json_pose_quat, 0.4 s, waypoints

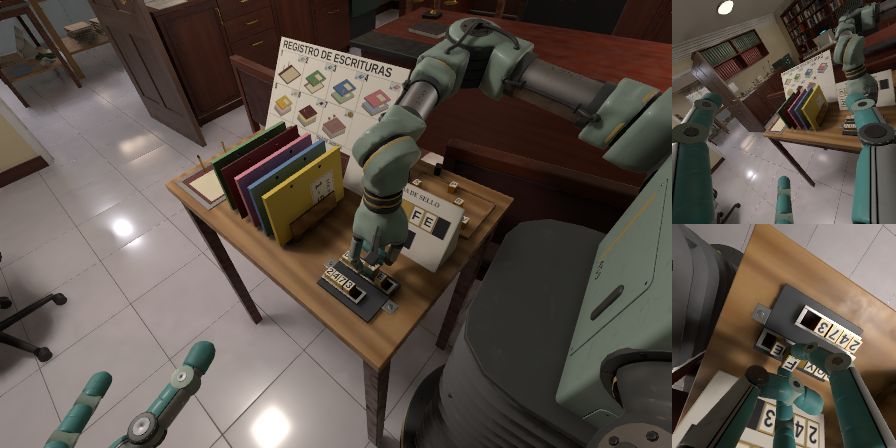R 394 40 904, -3 13 -99, 99 -12 -5, 28, tips 0 29 102, 16 9 148, -15 10 148. L 433 390 1175, 54 -84 -7, -84 -54 -3, 142, tips 0 82 147, 71 -41 147, -71 -41 147. Camera 211 345 1411, 46 -51 -73, -80 -60 -8
{"right": {"position": [0.394, 0.040, 0.904], "rotation": [0.059, -0.749, -0.660, -0.030], "gripper": 0.028, "thumb": [0.000, 0.029, 0.102], "index": [0.016, 0.009, 0.148], "middle": [-0.015, 0.010, 0.148]}, "left": {"position": [0.433, 0.390, 1.175], "rotation": [0.315, 0.637, -0.359, 0.604], "gripper": 0.142, "thumb": [0.000, 0.082, 0.147], "index": [0.071, -0.041, 0.147], "middle": [-0.071, -0.041, 0.147]}}

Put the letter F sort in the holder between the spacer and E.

{"right": {"position": [0.393, 0.038, 0.894], "rotation": [0.071, -0.748, -0.659, -0.036], "gripper": 0.013, "index": [0.007, 0.007, 0.145], "middle": [-0.006, 0.008, 0.144]}, "left": {"position": [0.433, 0.389, 1.175], "rotation": [0.315, 0.637, -0.360, 0.604]}}
